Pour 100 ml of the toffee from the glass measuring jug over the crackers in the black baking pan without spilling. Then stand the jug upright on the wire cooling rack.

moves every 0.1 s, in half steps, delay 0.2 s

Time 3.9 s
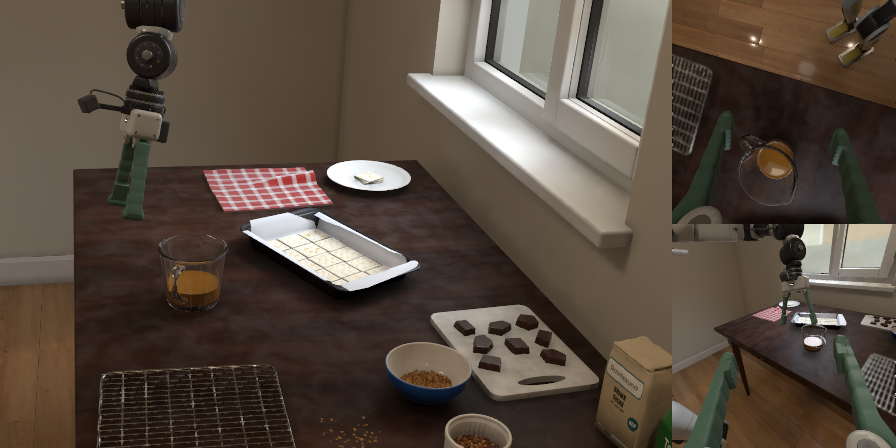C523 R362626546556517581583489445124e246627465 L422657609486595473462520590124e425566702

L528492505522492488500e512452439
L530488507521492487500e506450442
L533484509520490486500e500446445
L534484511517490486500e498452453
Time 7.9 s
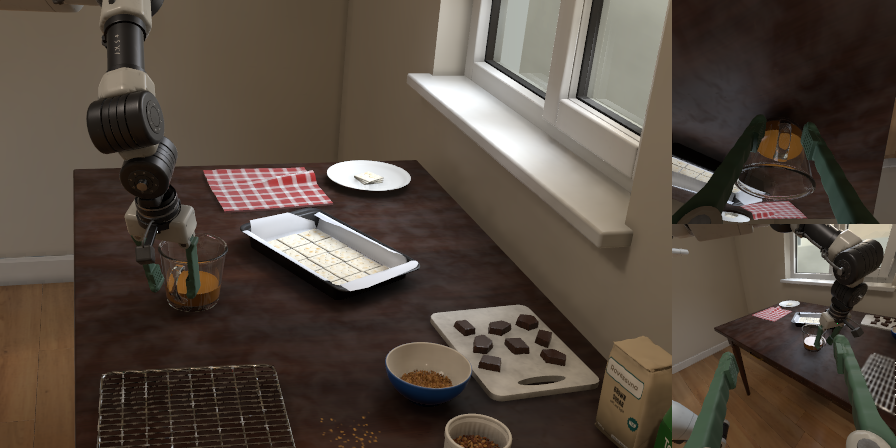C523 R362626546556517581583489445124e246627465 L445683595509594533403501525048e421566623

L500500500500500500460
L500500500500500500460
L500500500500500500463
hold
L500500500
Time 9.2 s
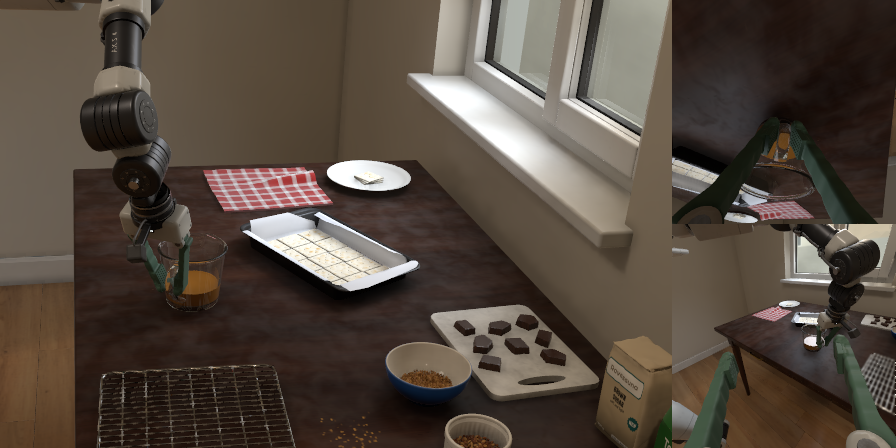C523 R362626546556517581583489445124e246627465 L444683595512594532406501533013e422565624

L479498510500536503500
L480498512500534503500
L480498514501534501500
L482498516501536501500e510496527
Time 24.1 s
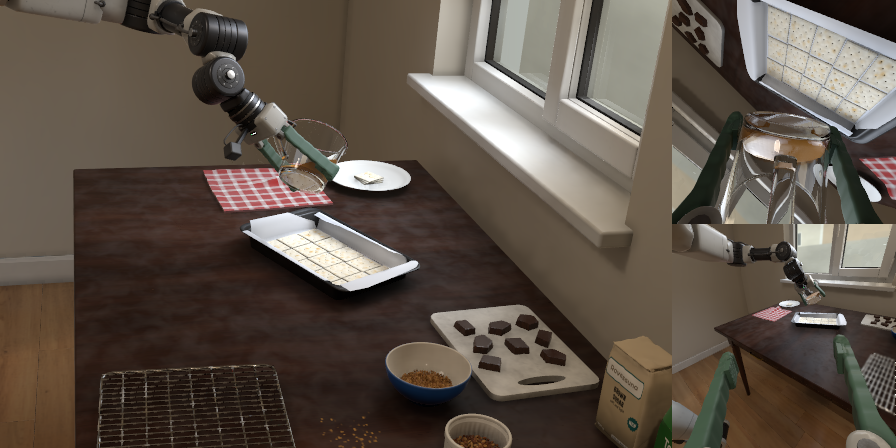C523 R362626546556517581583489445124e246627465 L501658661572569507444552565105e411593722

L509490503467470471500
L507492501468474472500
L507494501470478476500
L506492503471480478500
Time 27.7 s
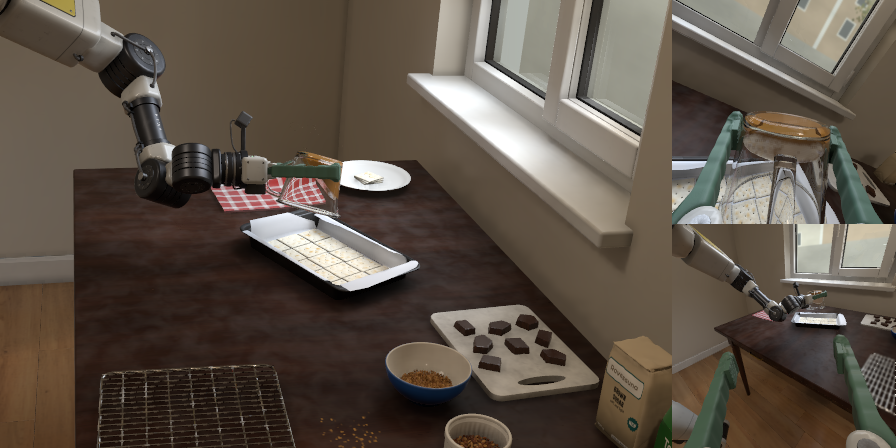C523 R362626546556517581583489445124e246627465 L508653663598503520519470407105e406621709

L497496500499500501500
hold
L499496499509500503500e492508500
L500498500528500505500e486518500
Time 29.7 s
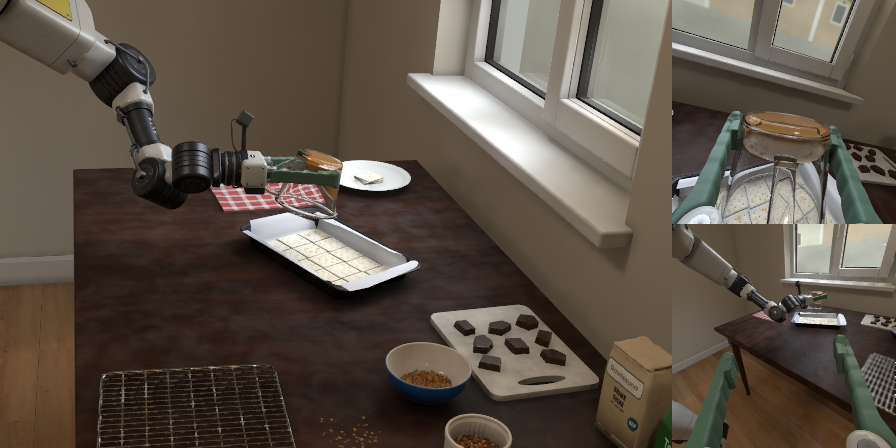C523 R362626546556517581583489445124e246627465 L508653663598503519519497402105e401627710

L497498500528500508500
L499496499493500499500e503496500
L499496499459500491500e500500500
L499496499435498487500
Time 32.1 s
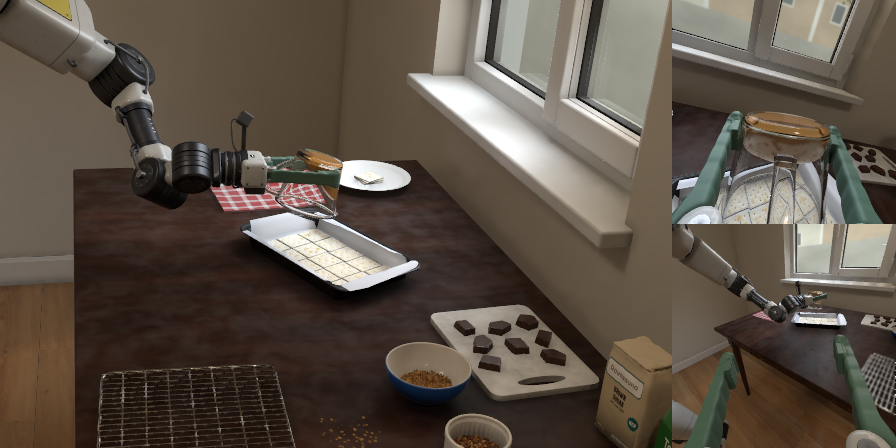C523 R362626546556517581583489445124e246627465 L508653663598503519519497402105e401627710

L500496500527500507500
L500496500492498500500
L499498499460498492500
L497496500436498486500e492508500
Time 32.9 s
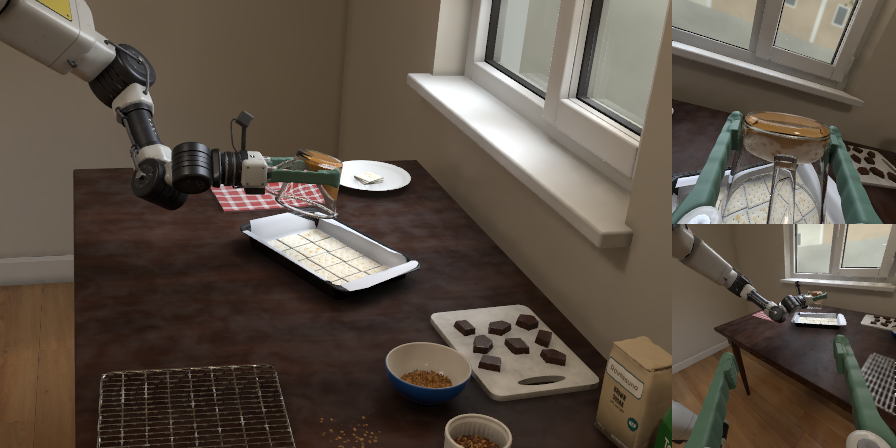C523 R362626546556517581583489445124e246627465 L508653663598503520520483404105e401627709

L500496500
hold
hold
hold
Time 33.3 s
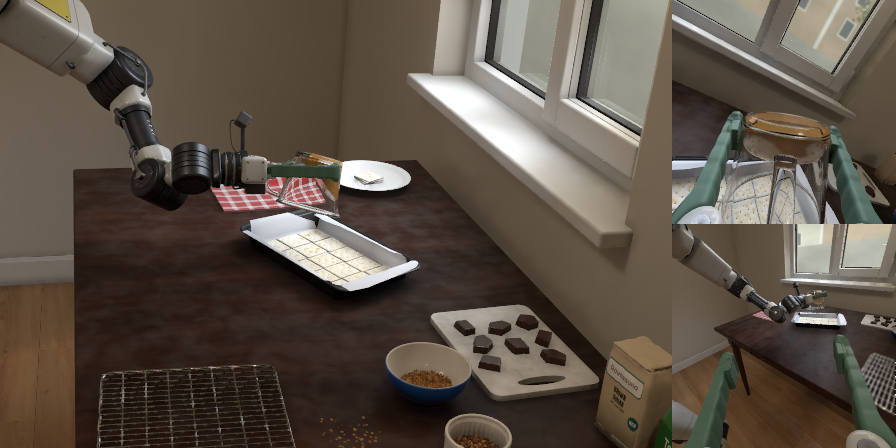C523 R362626546556517581583489445124e246627465 L508653663598503520520469407105e400629709

hold
hold
hold
L499496501499500501500
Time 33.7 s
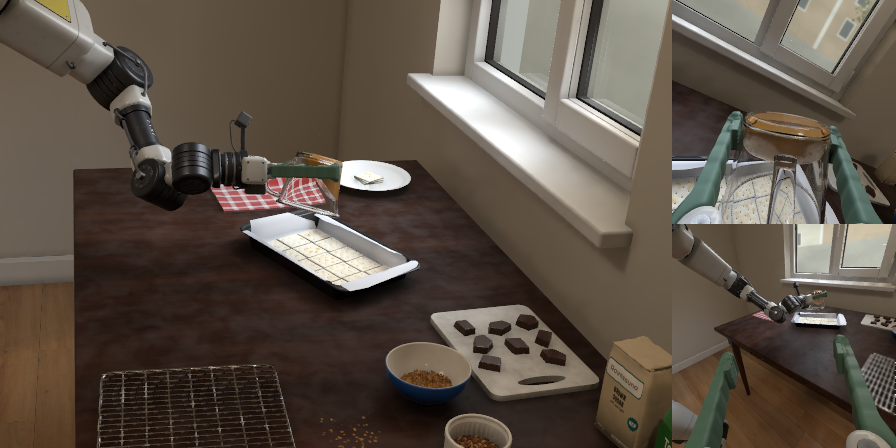C523 R362626546556517581583489445124e246627465 L508653663598503520520470407105e400629709

hold
hold
hold
hold
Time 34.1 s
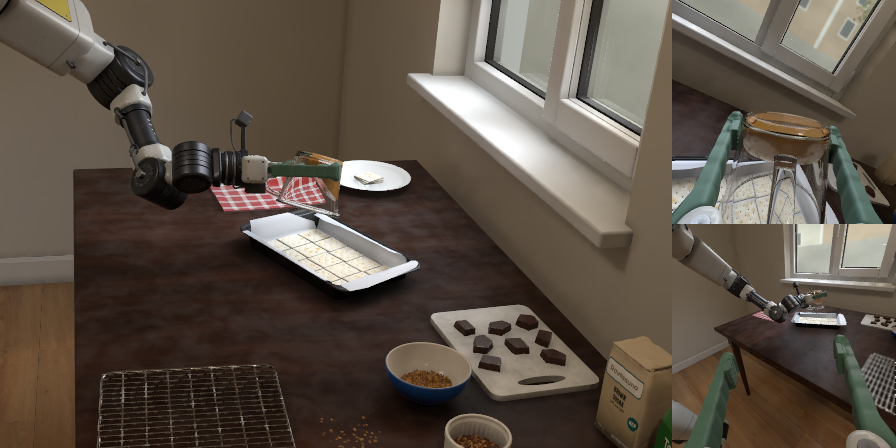C523 R362626546556517581583489445124e246627465 L508653663598503520520469407105e400628710

L499498499520500505500
L499496499543502508500e511488500
L500496500561502512500
L500496500571502516500
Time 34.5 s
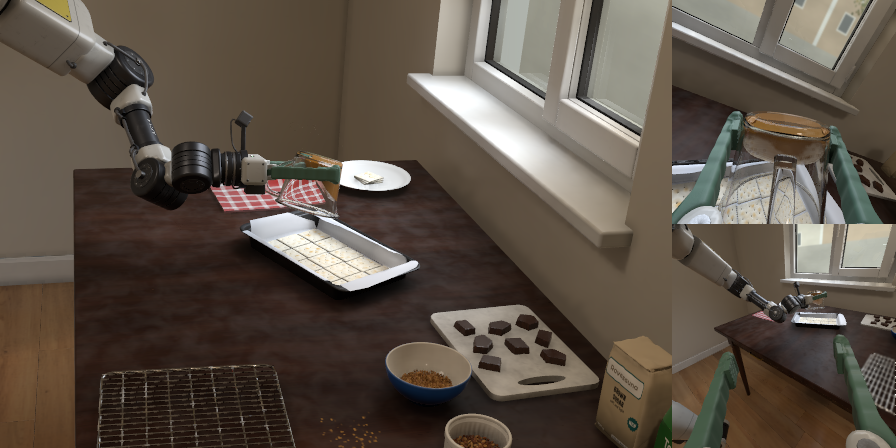C523 R362626546556517581583489445124e246627465 L508653663598503520520480404105e400628709

L499496499561502514500
L499496499543502511500
L500496500507500501500
L500496500472498495500e500500497
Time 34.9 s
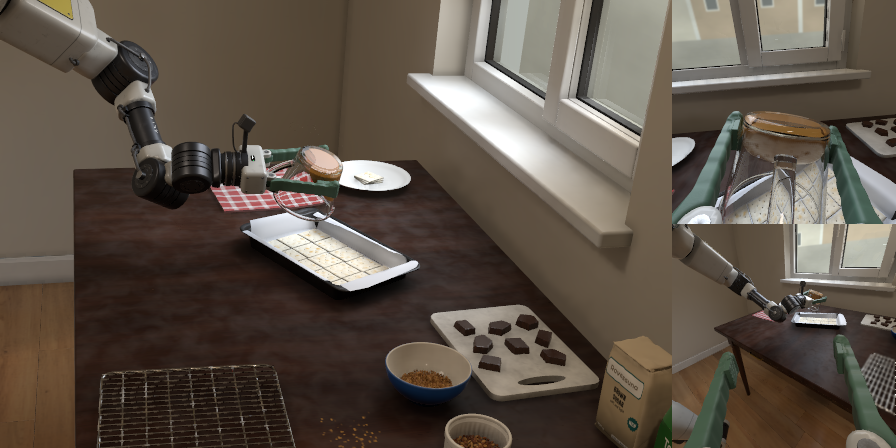C523 R362626546556517581583489445124e246627465 L508653663598503520518527405105e402625709

L499498499443498490500
L500496500429498484500
L497498500435498487500
L497496500453498491500e496504501
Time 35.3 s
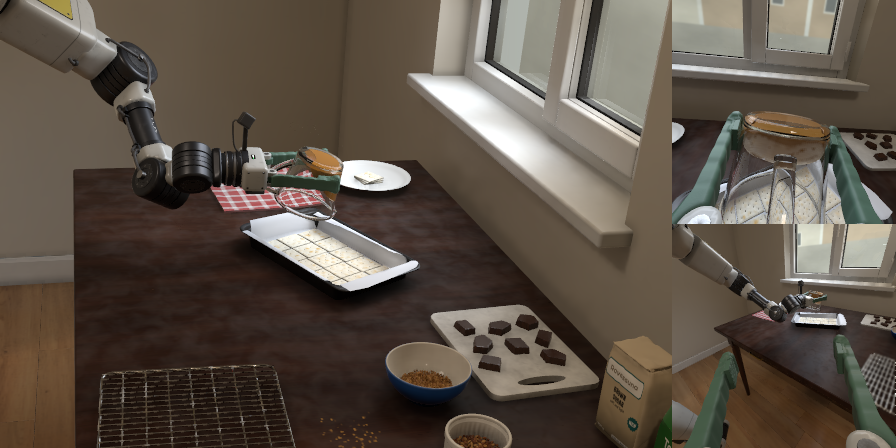C523 R362626546556517581583489445124e246627465 L508653663598503520520508402105e402626709

L497496500493500499500
L500496500533502507500
L500498500560502513500
L500496500571502516500
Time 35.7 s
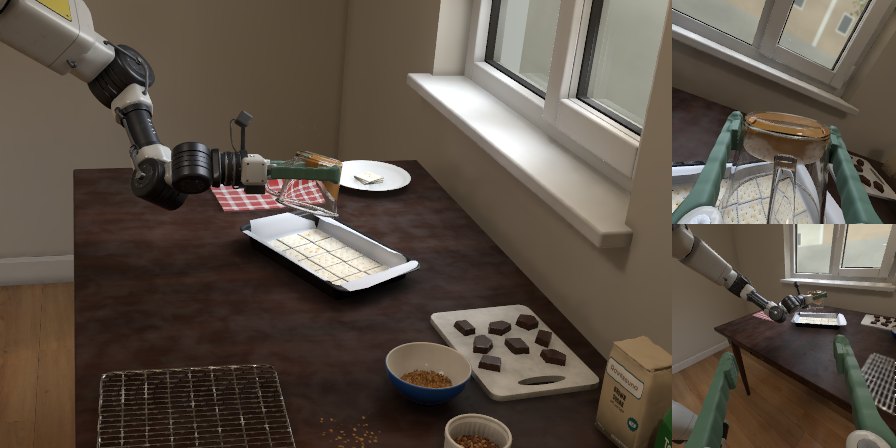C523 R362626546556517581583489445124e246627465 L508653663598503520520480404105e401628709

L499496499562502513500
L499496499541502509500e511488500
L499498501506500503500
L500494500472498495500
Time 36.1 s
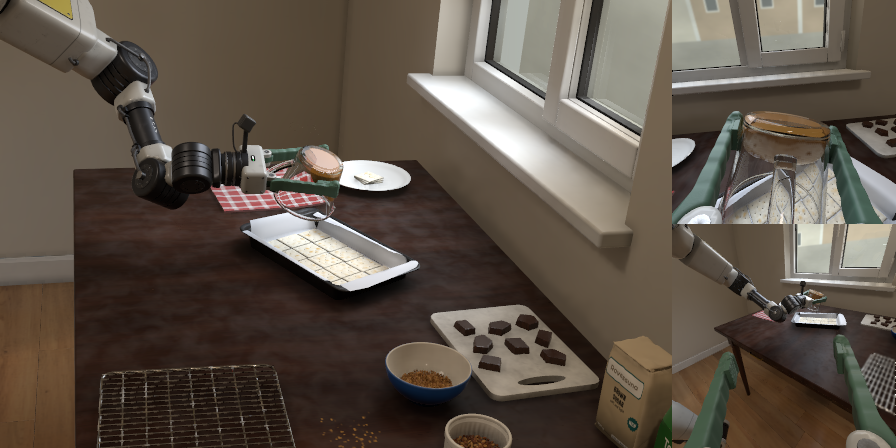C523 R362626546556517581583489445124e246627465 L508653663598503519518528406105e402626709

L500496500445498488500
L499498499430498486500
L497498500435498487500e492508503
L497496500453498491500
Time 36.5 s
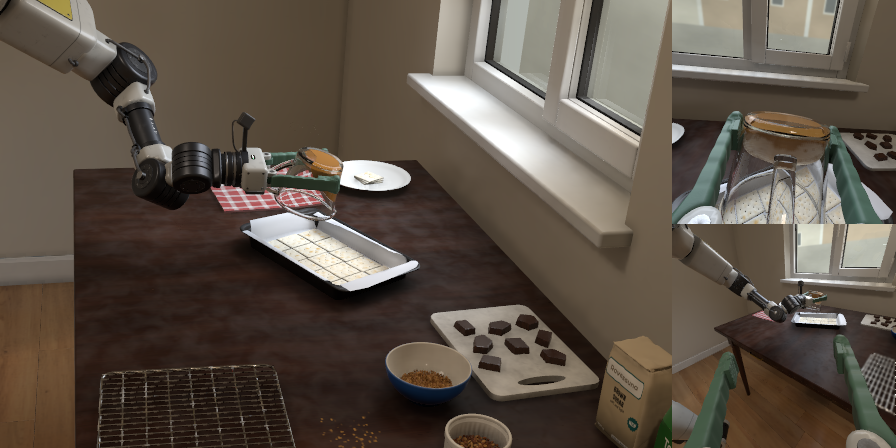C523 R362626546556517581583489445124e246627465 L508653663598503520520501402105e402626709

L500496500493500499500
L499498499531502508500
L499496501560502513500
L500496500571502516500e514484500
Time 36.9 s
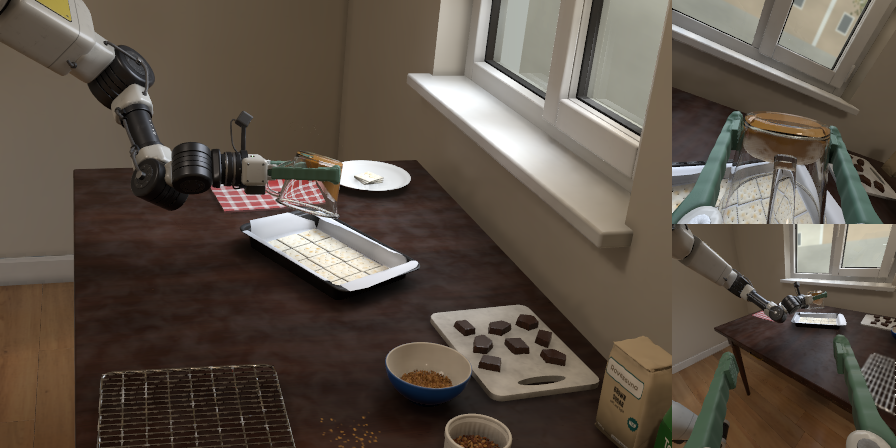C523 R362626546556517581583489445124e246627465 L508653663598503520520480404105e401628709

L500496500562502513500
L500496500541502509500
L499496499507500501500
L497496500472498495500
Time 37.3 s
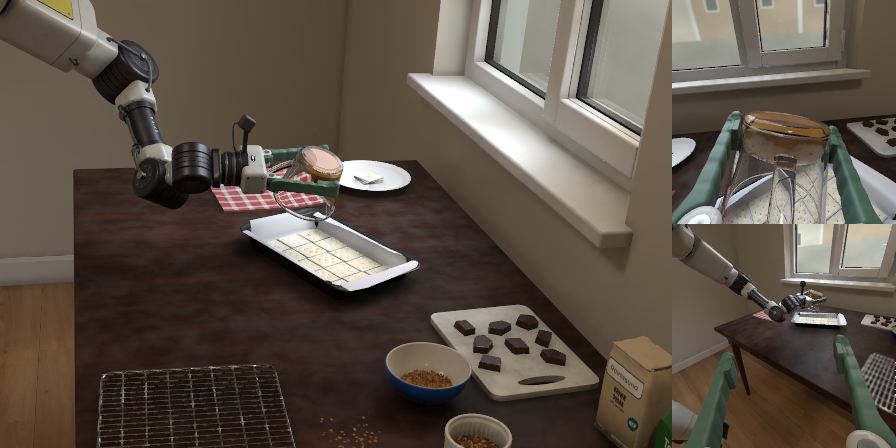C523 R362626546556517581583489445124e246627465 L508653663598503520518528406105e403625709

L499496499443498490500
L500496500429498484500e493508502
L499498501435498487500
L497498500453500491500
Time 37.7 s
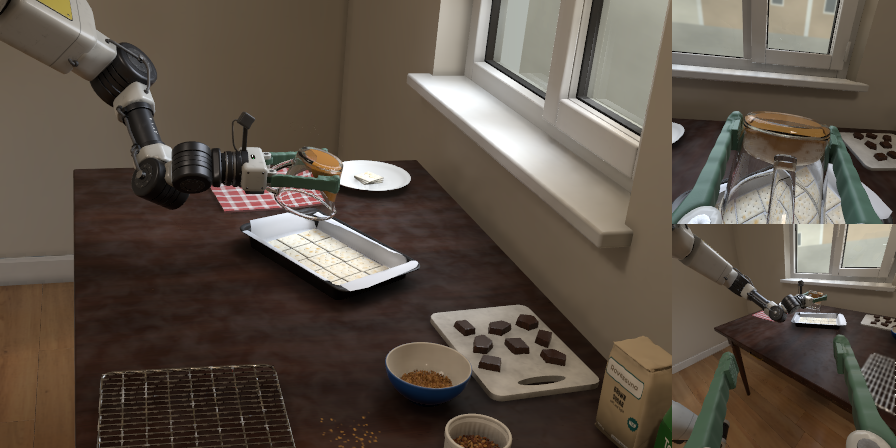C523 R362626546556517581583489445124e246627465 L508653663598503520520501402105e402626709

L499496499493500499500
L499496499533500507500
L500496500560502513500
L500496500571502516500e513482501
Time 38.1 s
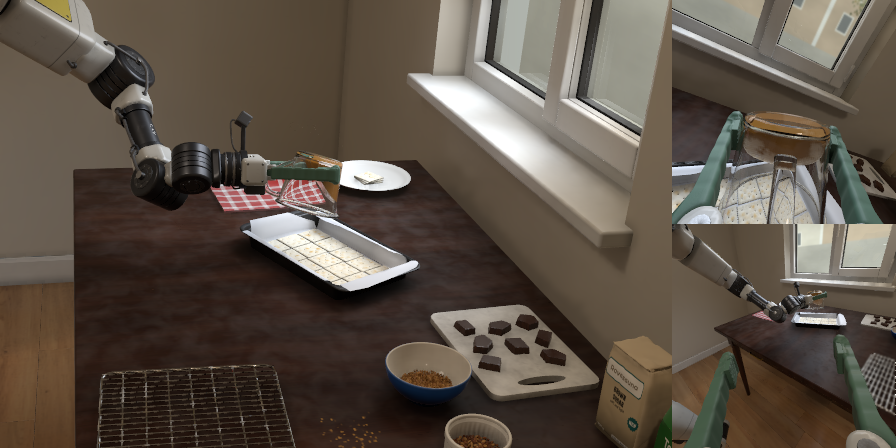C523 R362626546556517581583489445124e246627465 L508653663598503520520480404105e401628709

L500496500562502513500
L499496501541500509500
L497496500506500503500
L499496499472500495500
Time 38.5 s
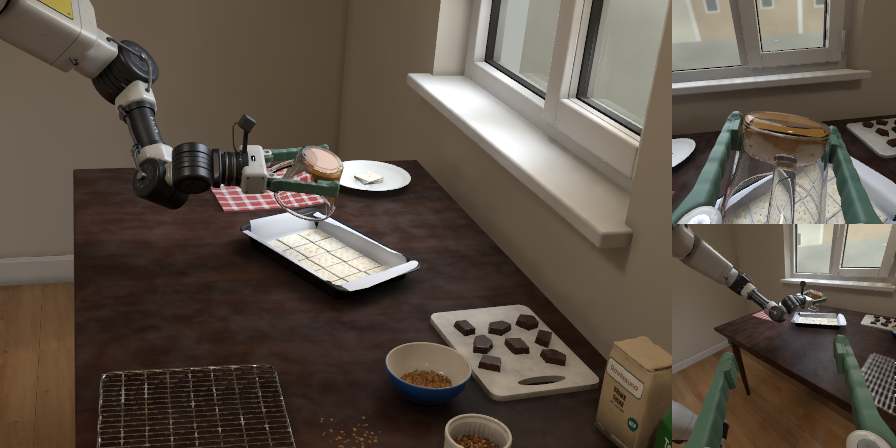C523 R362626546556517581583489445124e246627465 L508653663598503520518528406105e403625709

L500498500445498488500e494506500
L500496500430498486500
L499496499435498487500
L497498500449498490500
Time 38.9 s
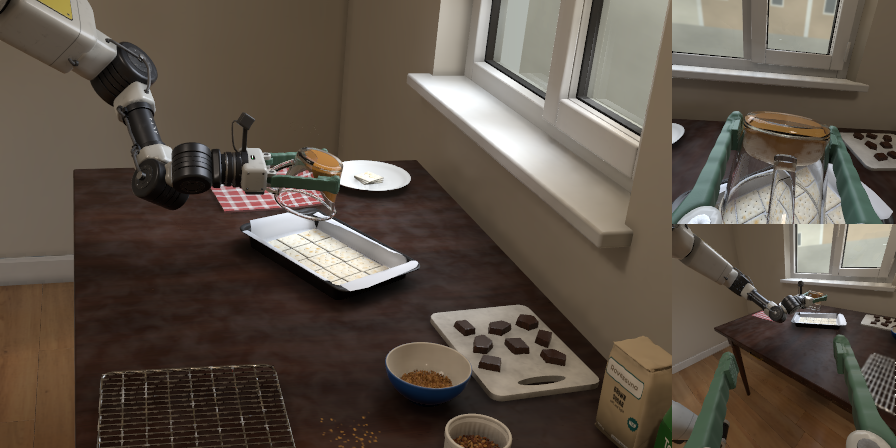C523 R362626546556517581583489445124e246627465 L508653663598503520520501402105e402626709

L497496500472500495500
hold
hold
hold
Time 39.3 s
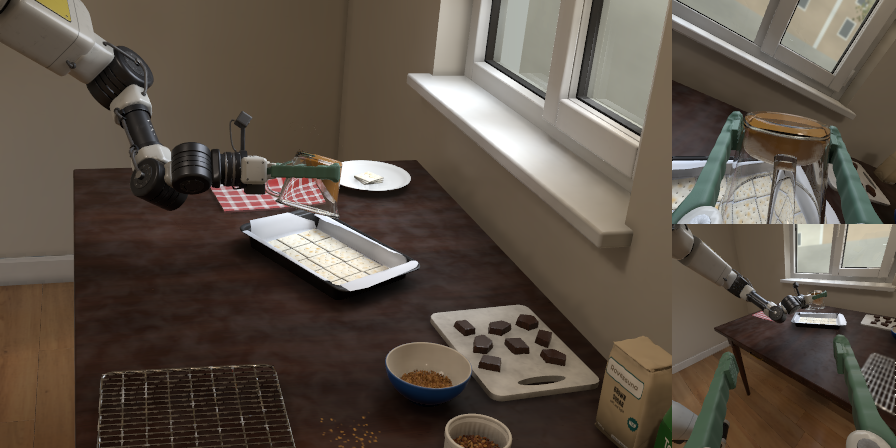C523 R362626546556517581583489445124e246627465 L508653663598503519519469407105e400628709

hold
hold
hold
hold
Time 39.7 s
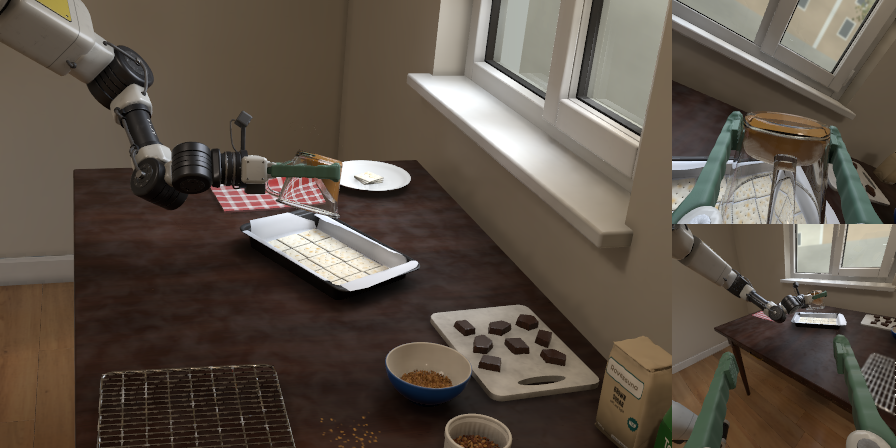C523 R362626546556517581583489445124e246627465 L508653663598503519519470407105e400628710

hold
hold
hold
hold
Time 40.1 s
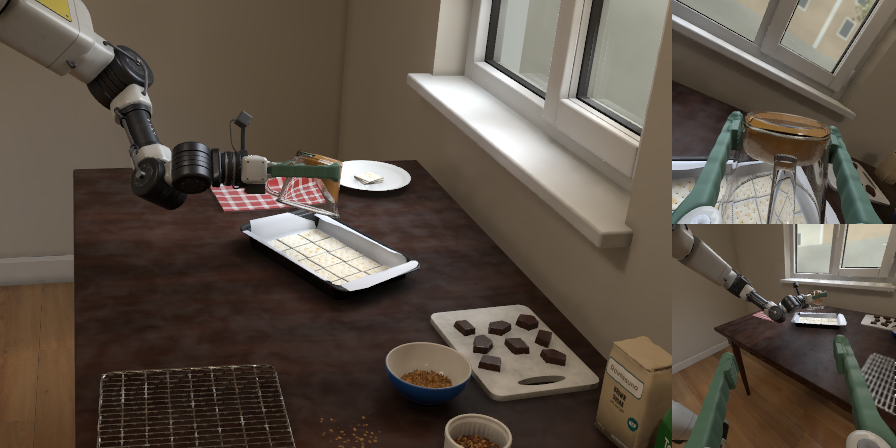C523 R362626546556517581583489445124e246627465 L508653663598503519519470407105e400628710

hold
L500498500518500504500
L500496500541500509500e510490498
L499496499560502513500
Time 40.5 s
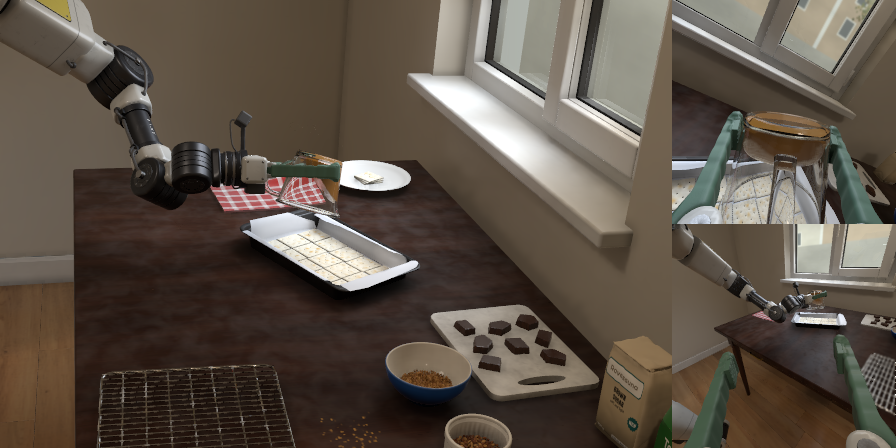C523 R362626546556517581583489445124e246627465 L508653663598503519519471406105e400628710

L499496499571502516500
L499498499562502513500
L500496500541502509500e511488500
L500496500506500503500
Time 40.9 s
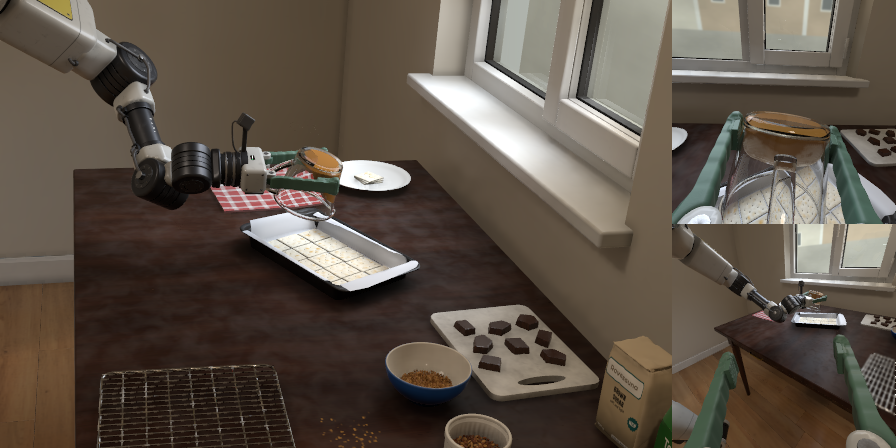C523 R362626546556517581583489445124e246627465 L508653663598503520519519404105e402626709

L500494500472498495500
L497498500445498488500
L497498500430498486500
L499496501435498487500e493506502
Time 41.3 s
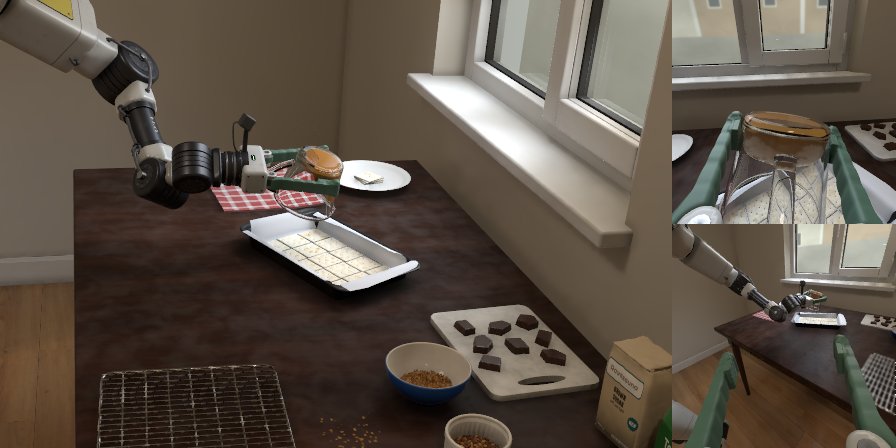C523 R362626546556517581583489445124e246627465 L508653663598503520519515403105e403625709

L499496499453500491500
L499496499493500499500
L499498499531500508500
L500496500560502513500
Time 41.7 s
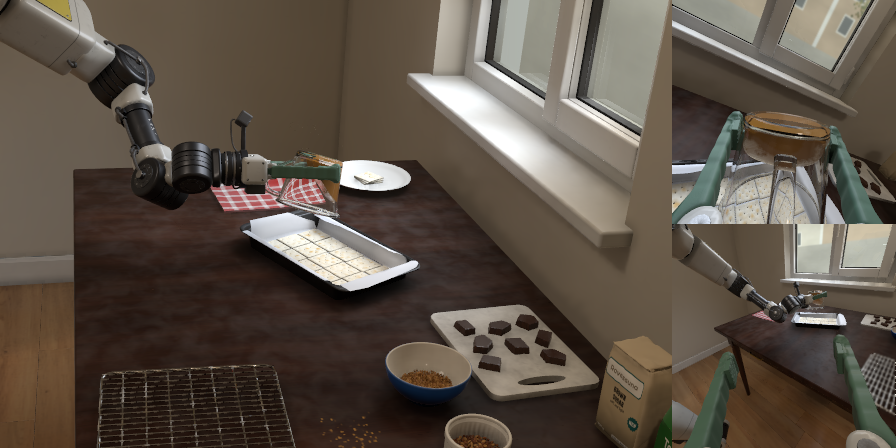C523 R362626546556517581583489445124e246627465 L508653663598503520520474406105e401628709

L500496500572502514500
L499496501562502513500e513484501
L499498501541502509500
L500496500506500503500
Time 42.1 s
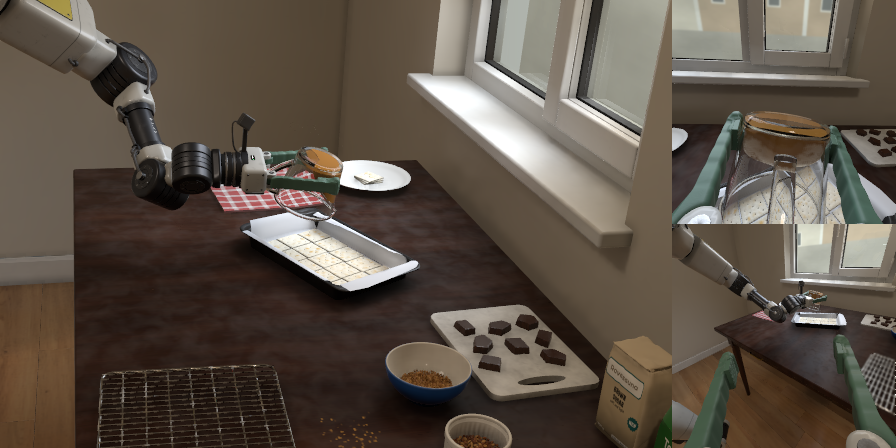C523 R362626546556517581583489445124e246627465 L508653663598503520519519404105e402626709

L499496499472498495500
L499496499445498488500
L500496500430498486500
L499496501435498487500e492506503
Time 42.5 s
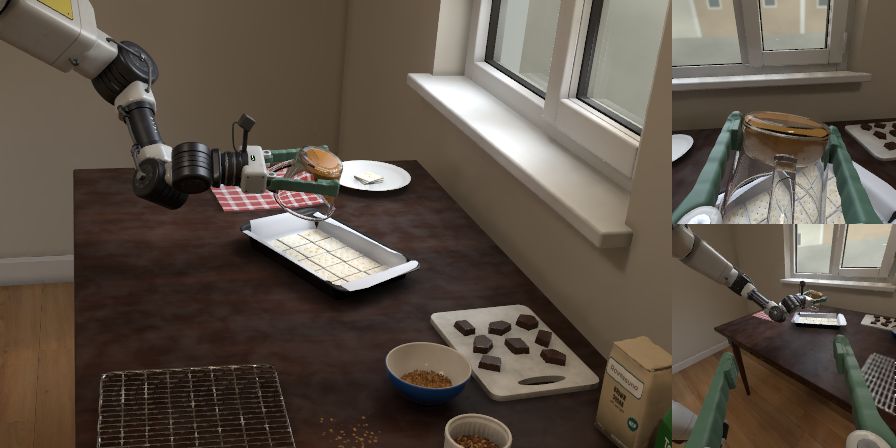C523 R362626546556517581583489445124e246627465 L508653663598503520519515403105e402626709

L499496499453500491500
L499498499493500499500
L497498500531502508500
L499496499560502513500
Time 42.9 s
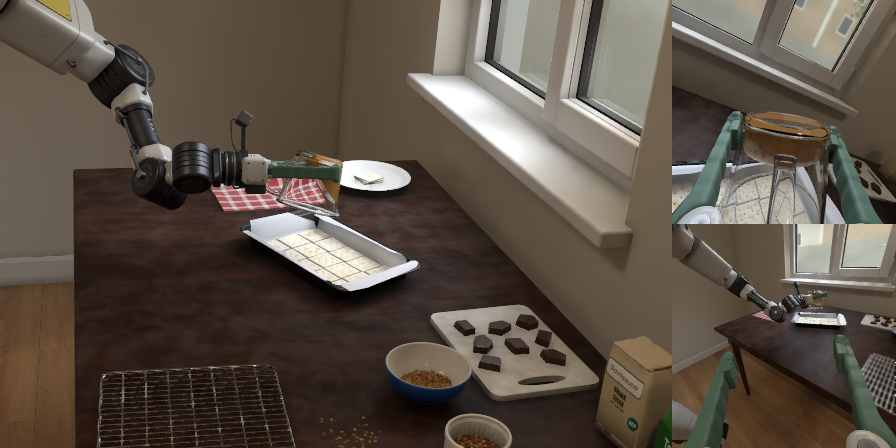C523 R362626546556517581583489445124e246627465 L508653663598503520520474405105e400628709

L500496500571502516500e516484498
L500496500562502513500
L500496500541502509500
L497496500507500501500
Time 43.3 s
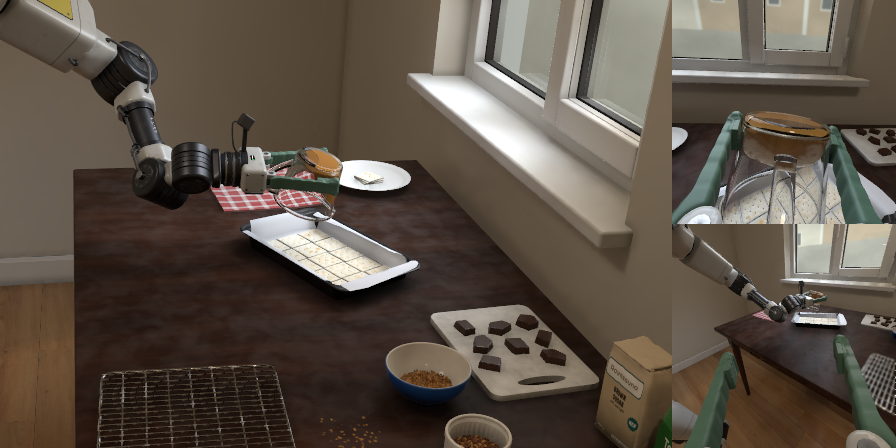C523 R362626546556517581583489445124e246627465 L508653663598503520519519404105e402626709

L499496501472498495500
L500496500443498490500
L499496499429498484500e492510500
L497498500435498487500
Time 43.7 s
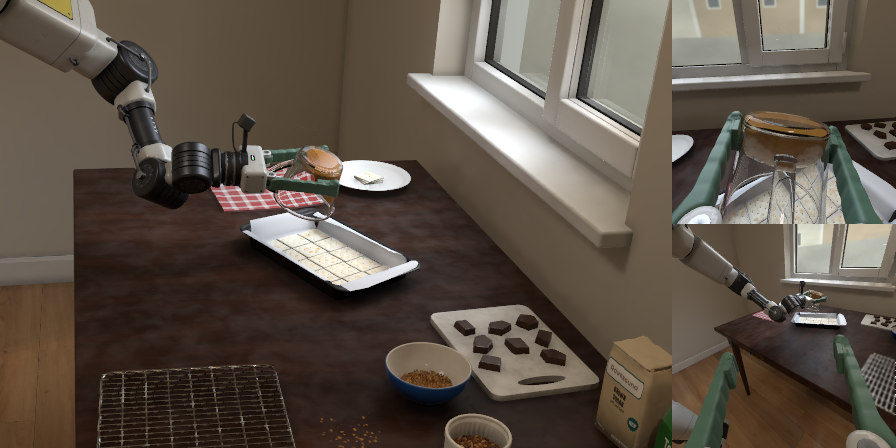C523 R362626546556517581583489445124e246627465 L508653663598503520519515403105e402625709

L500496500453498491500
L499496499493500499500
L499498499533502507500
L500496500560502513500
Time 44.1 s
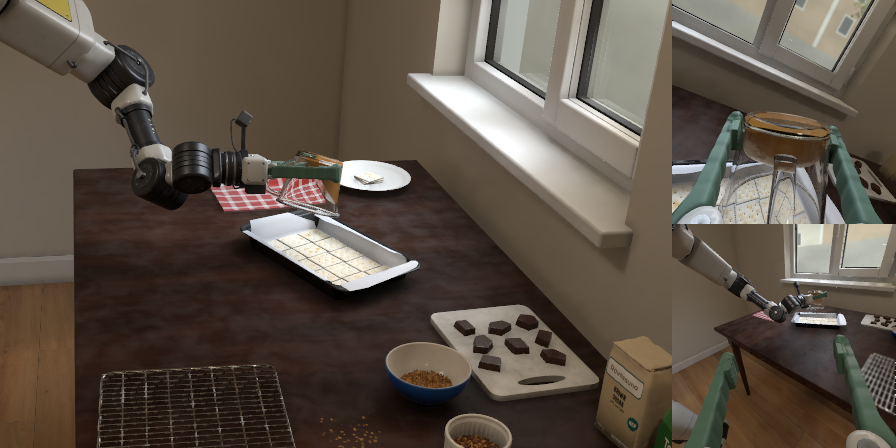C523 R362626546556517581583489445124e246627465 L508653663598503520520473406105e400628709

L499496501571502516500e514482500
L497496500562502513500
L500496500543500511500
L500496500506500503500
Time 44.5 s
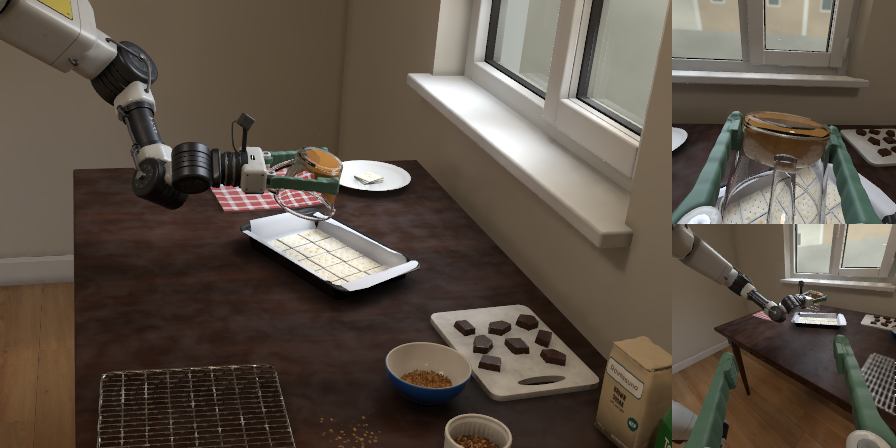C523 R362626546556517581583489445124e246627465 L508653663598503519519519404105e402626709

L500496500472500495500
L497498500445498488500e494508500
L499496499429498484500
L499496499435498487500
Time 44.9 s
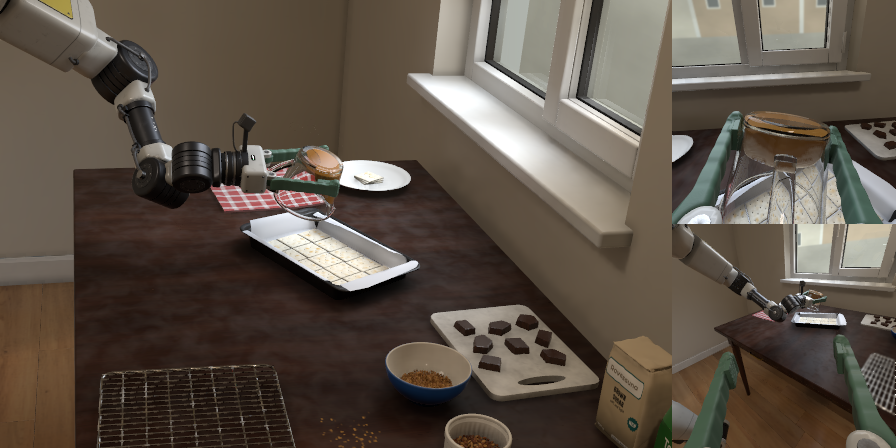C523 R362626546556517581583489445124e246627465 L508653663598503520519515403105e402625710

L499498499450498491500
L499496499472500495500
L499498501
hold
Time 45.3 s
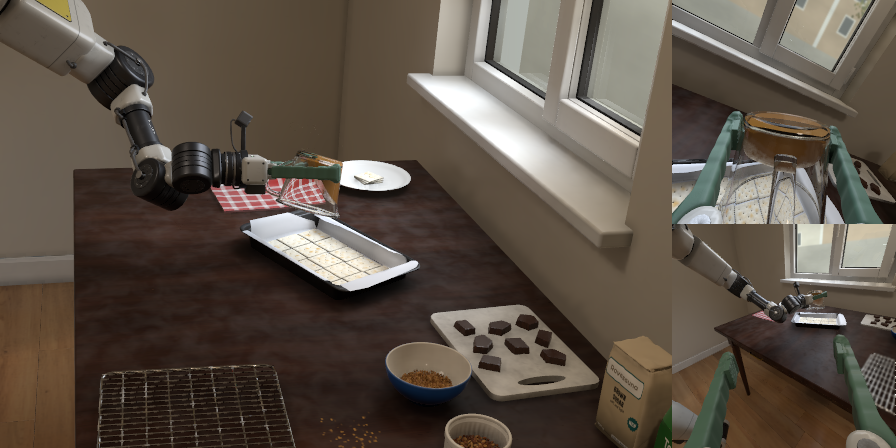C523 R362626546556517581583489445124e246627465 L508653663598503520520471406105e400628709

hold
hold
hold
hold
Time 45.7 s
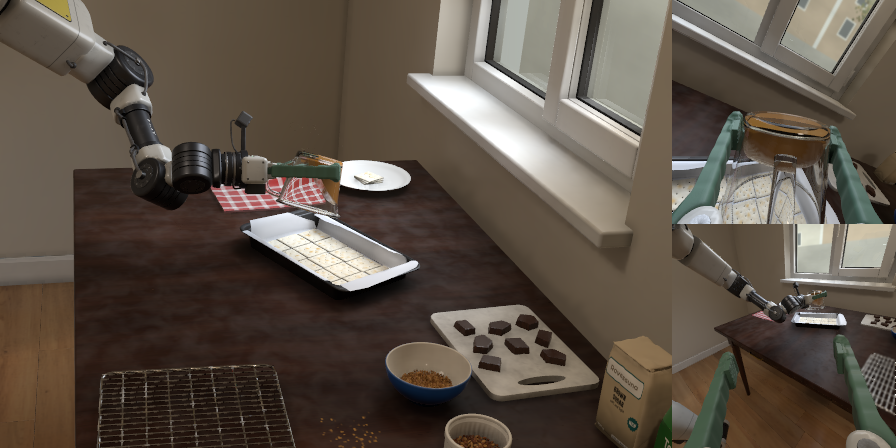C523 R362626546556517581583489445124e246627465 L508653663598503519519470407105e400628710

hold
hold
hold
hold
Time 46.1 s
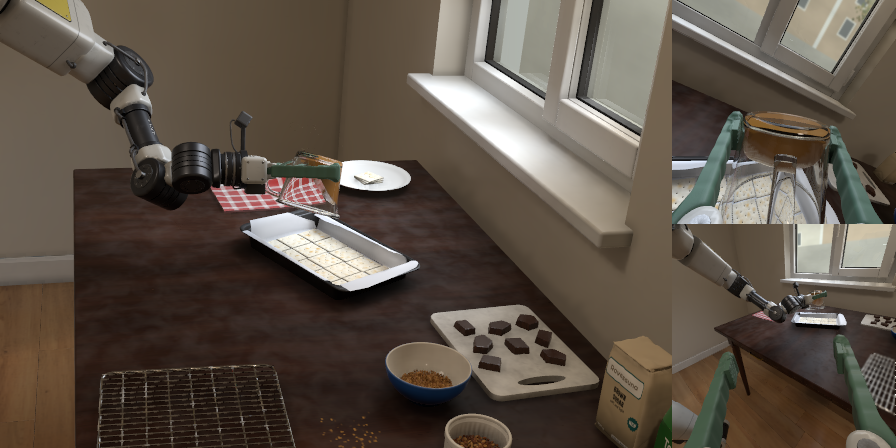C523 R362626546556517581583489445124e246627465 L508653663598503519519470407105e400628710

hold
hold
L499496499518500504500
L499496499541500509500e513488498
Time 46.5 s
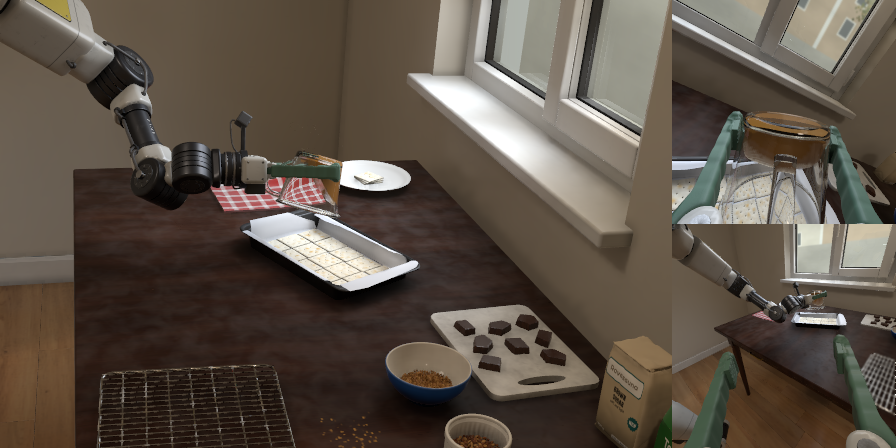C523 R362626546556517581583489445124e246627465 L508653663598503519519470407105e400628710

L500496500560502513500
L500496500571502516500
L499496501562502513500
L497496500543502511500
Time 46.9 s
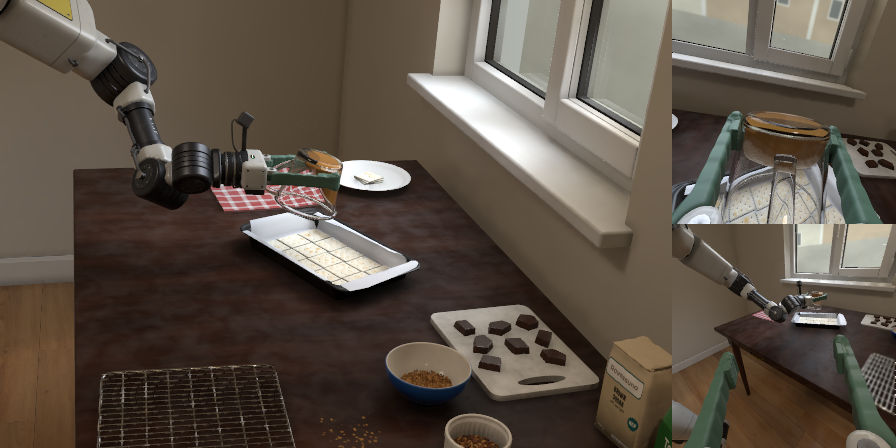C523 R362626546556517581583489445124e246627465 L508653663598503520519505402105e402626709

L500496500507500501500
L499498499472498495500
L499498499443498490500e496506499
L500494500429498484500
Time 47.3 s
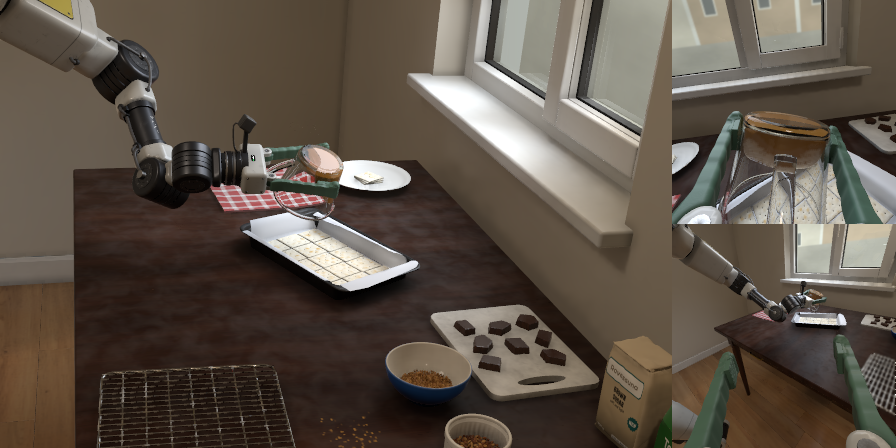C523 R362626546556517581583489445124e246627465 L508653663598503520518525405105e403625709

L499496501435498487500
L497498500453498491500
L499496499493500499500
L499498499533502507500e508490500
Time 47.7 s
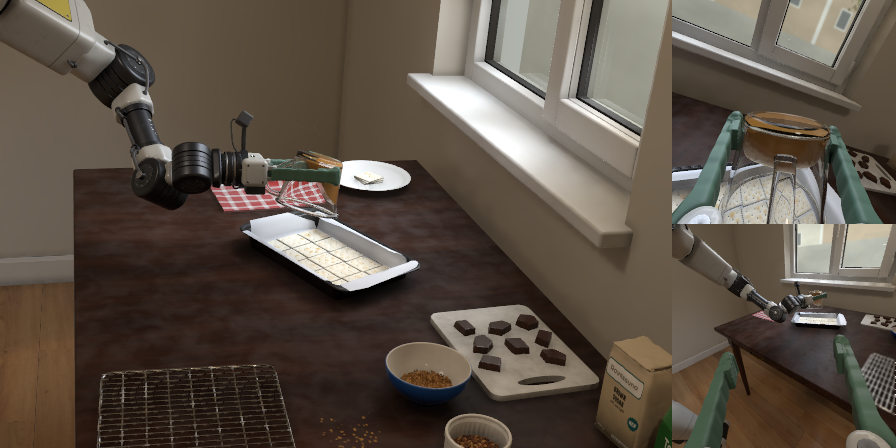C523 R362626546556517581583489445124e246627465 L508653663598503520520481404105e401627709

L500496500560502513500
L500496500571502516500
L500496500562502513500
L499496501543502511500
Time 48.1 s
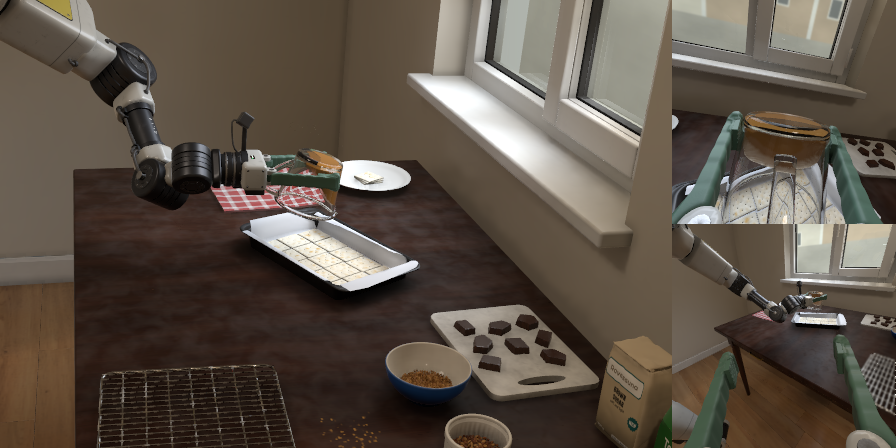C523 R362626546556517581583489445124e246627465 L508653663598503520519506402105e402626709

L497496500506500503500
L499496499472498495500e500502497
L499498499445498488500
L500496500429498484500
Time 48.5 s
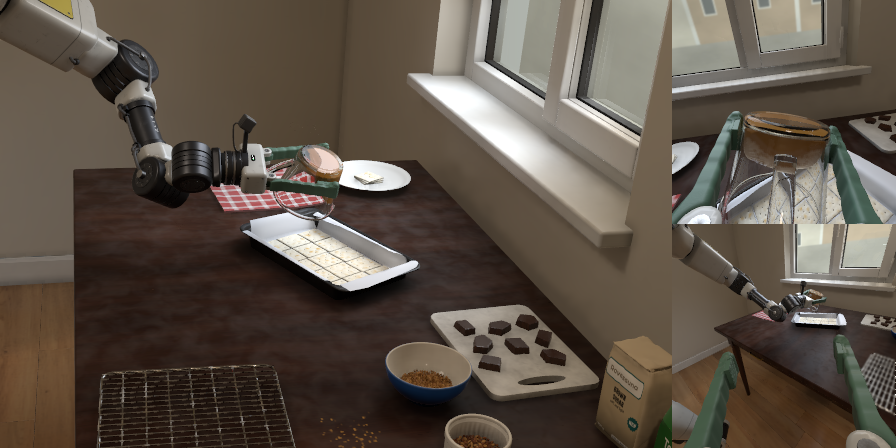C523 R362626546556517581583489445124e246627465 L508653663598503520518525405105e402625710

L499498499435498487500e493508502
L499496499453498491500
L500494500492500500500
L497496500531502508500
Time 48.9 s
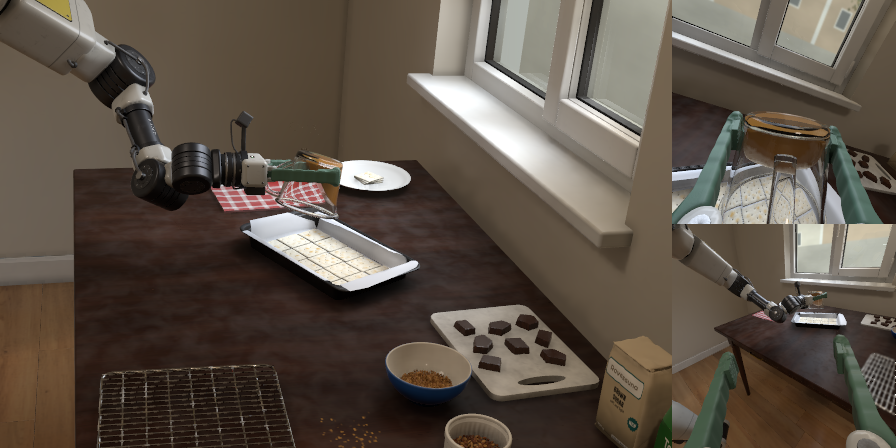C523 R362626546556517581583489445124e246627465 L508653663598503520520478405105e401627709

L499496501560502513500
L500498500572502514500
L500496500562502513500e513486498
L497498500541502509500
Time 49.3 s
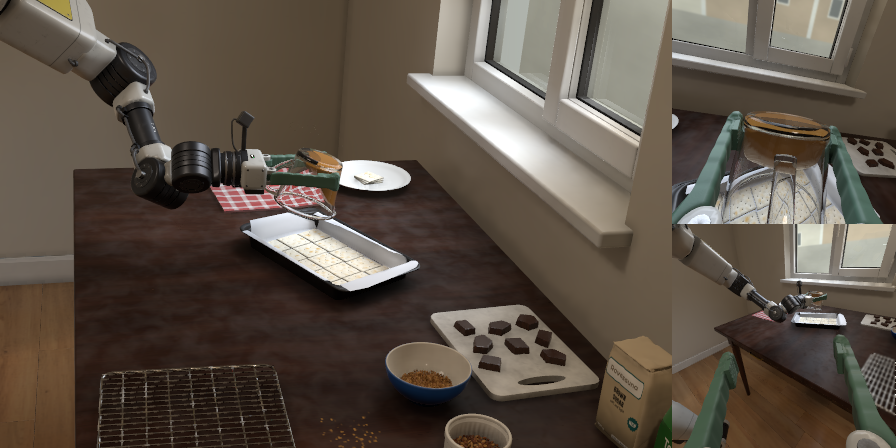C523 R362626546556517581583489445124e246627465 L508653663598503520520498402105e401626710

L500494500504500501500
L500496500472498495500
L499498499445498488500
L499498499430498486500e490510502
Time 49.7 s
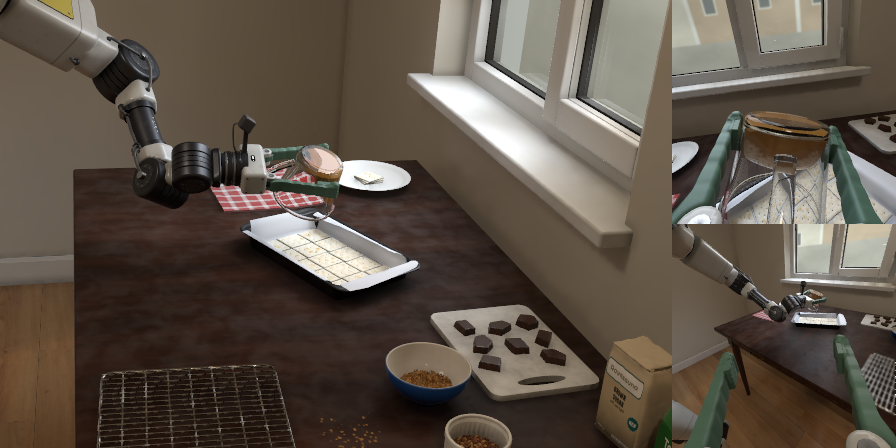C523 R362626546556517581583489445124e246627465 L508653663598503520518524405105e403625709

L499496501435498487500
L497496500453500491500
L499498499493500499500
L499496499533500507500
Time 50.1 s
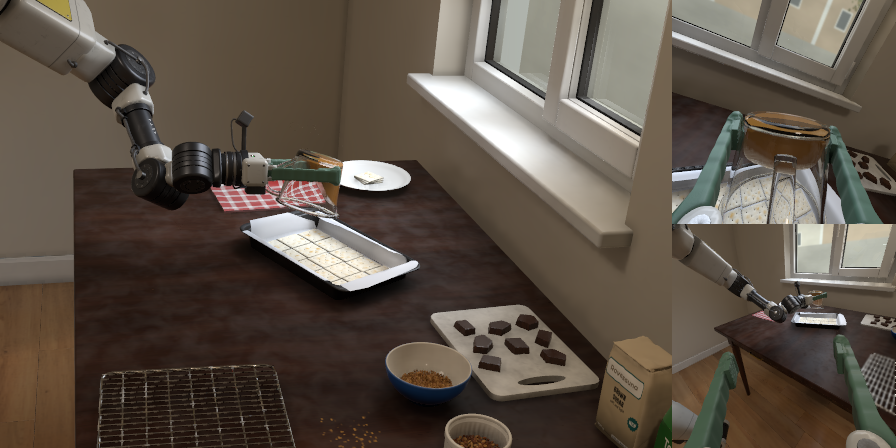C523 R362626546556517581583489445124e246627465 L508653663598503520520477405105e401627709

L500494500560502513500e514484500
L500496500571502516500
L500496500562502513500
L497498500541502509500
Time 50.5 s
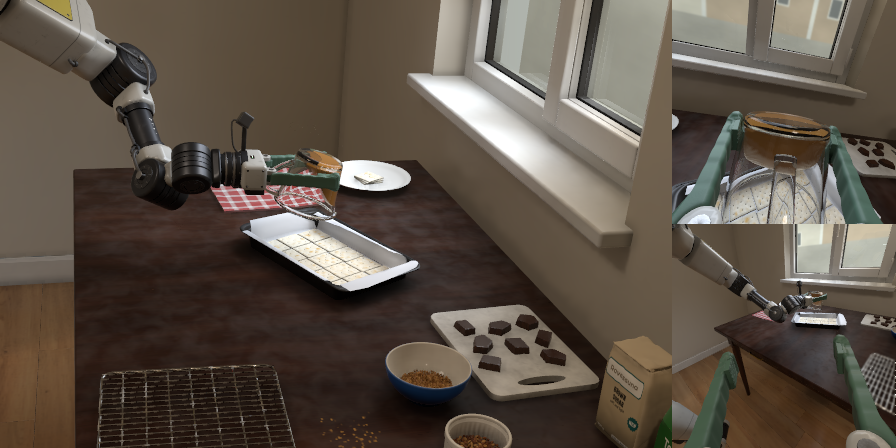C523 R362626546556517581583489445124e246627465 L508653663598503520520506402105e402627709

L499496501506500503500
L500496500472498495500
L499496499443498490500e496506499
L499496499429498484500
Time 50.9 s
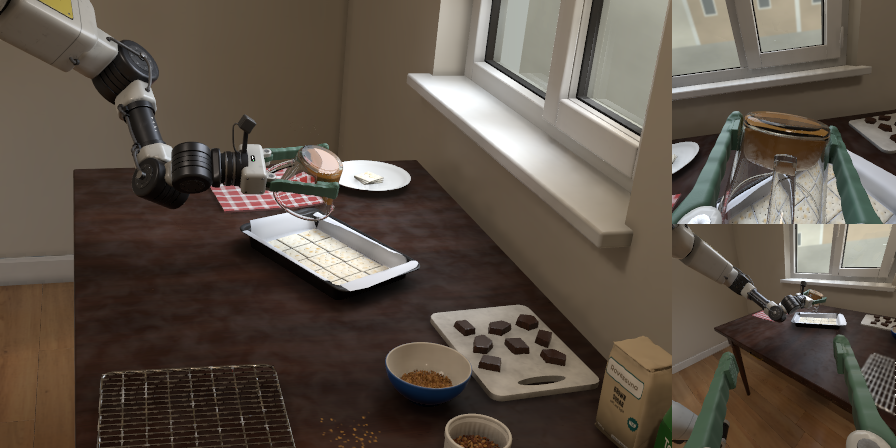C523 R362626546556517581583489445124e246627465 L508653663598503520518525405105e403625709

L500496500435498487500
L499498501450498491500
L497496500472500495500
hold
